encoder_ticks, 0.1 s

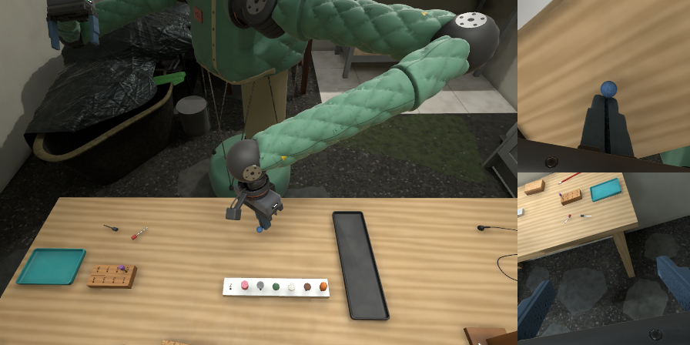R joints 64 37 -42 139 -112 88 43, 583 -25 1128, 47 57 -67, 71 -70 -10, 110. L joints 39 99 -54 122 78 -81 -150, 502 655 858, -2 22 -98, 3 -98 -22, 2. Torso joints 592. Camera 740 901 1473, -43 -47 -77, -72 69 -2
2776,2469,1573,3626,771,3052,2537,110,2494,3179,1438,3439,2930,1131,337,2,592

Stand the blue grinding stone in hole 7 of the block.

2776,2468,1572,3626,771,3053,2537,110,2494,3167,1441,3460,2766,1168,526,0,592
